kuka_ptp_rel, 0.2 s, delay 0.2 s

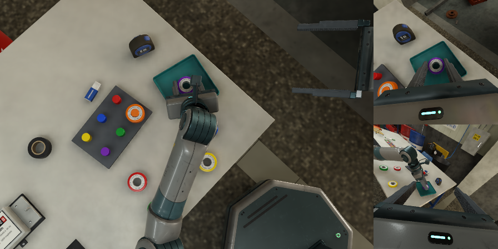R joints 27 31 -4 139 -119 78 -12, 571 -148 254, 66 68 -32, 75 -60 27, 128. L joints 47 21 -48 102 32 -81 -152, 728 56 33, 57 -27 -77, -43 -90 0, 54. Torso joints 653. Camera 494 216 921, 15 -10 -98, -57 -82 0

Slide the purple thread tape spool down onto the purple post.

R: PTP_REL {A1 0.05, A2 -0.02, A3 -0.03, A4 0.02, A5 -0.03, A6 0.04, A7 0.05}
L: PTP_REL {A1 0.74, A2 2.56, A3 1.71, A4 2.71, A5 1.51, A6 -2.53, A7 1.63}
L: GRIP(41.9)
